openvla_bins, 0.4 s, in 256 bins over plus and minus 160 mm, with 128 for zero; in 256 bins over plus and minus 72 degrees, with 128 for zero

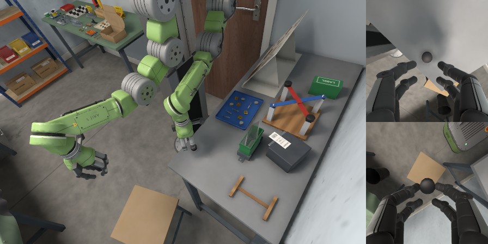R -320 182 722, 18 59 79, 95 -30 1, 27, tips 18 -20 147, 18 23 147, -18 18 146, -18 -17 146. L 24 87 877, 18 59 78, 13 78 -62, 42, tips 18 29 147, 18 -29 147, -18 -29 146, -18 29 146. Base. Camera 817, -18 -60 -78

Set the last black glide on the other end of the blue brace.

128 128 128 128 128 128 25 128 128 128 128 128 128 128 128 128 128 128 128 129 135 137 128 128 128 85 128 128 128 128 128 128 128 128 128 128 128 128 128 128 128
